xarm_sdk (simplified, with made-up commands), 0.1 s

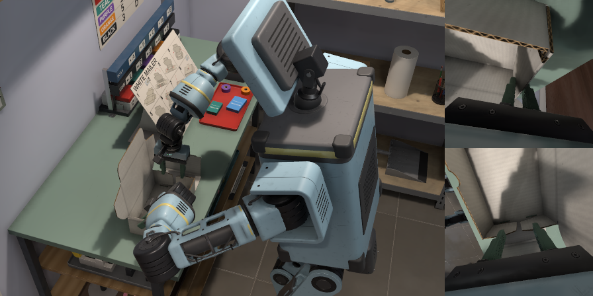R 479 -61 81, 2 0 -100, 99 11 2, 57. L 483 161 61, 63 5 -77, -8 100 0, 14. Base. Camera -148 1141 1447, 26 -69 -68, -94 -35 1
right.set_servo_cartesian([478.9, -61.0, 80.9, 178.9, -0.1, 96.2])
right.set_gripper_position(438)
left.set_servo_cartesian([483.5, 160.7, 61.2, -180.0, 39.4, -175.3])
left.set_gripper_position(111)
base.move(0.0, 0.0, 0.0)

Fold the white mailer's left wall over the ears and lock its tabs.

right.set_servo_cartesian([479.2, -63.4, 62.8, 180.1, -0.2, 96.4])
right.set_gripper_position(454)
left.set_servo_cartesian([486.0, 163.3, 38.3, -180.4, 38.1, -175.7])
left.set_gripper_position(71)
base.move(0.0, 0.1, 0.0)
